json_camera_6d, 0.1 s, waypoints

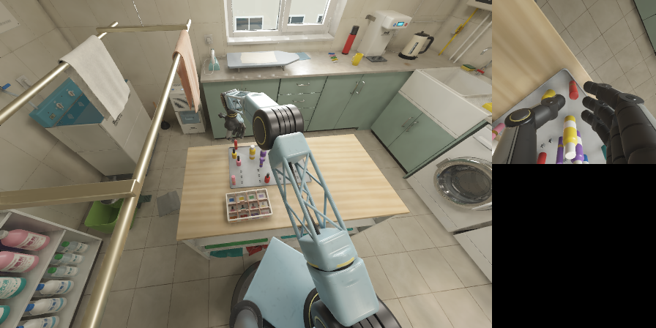R -71 -176 1070, 3 55 83, 56 -70 44, 30, tips 0 -28 176, 30 25 178, 0 26 178, -30 26 178. Base. Head 31 53. Camera 874, 0 -60 -80
{"arm": {"position": [-0.071, -0.176, 1.070], "rotation": [-0.827, -0.455, 0.331, 0.562, -0.699, 0.442], "gripper": 0.030, "thumb": [0.000, -0.028, 0.176], "index": [0.030, 0.025, 0.178], "middle": [0.000, 0.026, 0.178], "ring": [-0.030, 0.026, 0.178]}, "base": [0.000, 0.000, 0.000], "head": [0.539, 0.930]}

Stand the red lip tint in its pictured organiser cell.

{"arm": {"position": [-0.071, -0.162, 1.089], "rotation": [-0.924, -0.310, 0.225, 0.382, -0.776, 0.501], "gripper": 0.030, "thumb": [0.000, -0.028, 0.176], "index": [0.030, 0.025, 0.178], "middle": [0.000, 0.025, 0.178], "ring": [-0.030, 0.026, 0.178]}, "base": [0.000, 0.000, 0.000], "head": [0.537, 0.929]}
